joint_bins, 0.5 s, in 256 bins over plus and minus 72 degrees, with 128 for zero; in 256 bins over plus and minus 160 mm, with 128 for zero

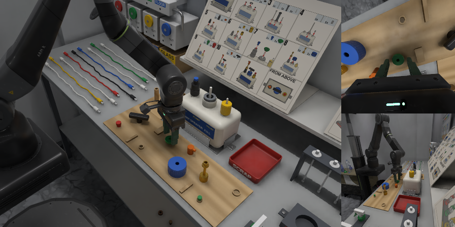R joints 28 50 90 0 41 -7, 466 -286 817, -1 0 -100, 35 94 0, 50. Torso joints 451. Base. Camera -49 -762 1510, 56 52 -65, 69 -73 1

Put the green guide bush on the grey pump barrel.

128 129 128 128 126 128 99 128 128 128 128
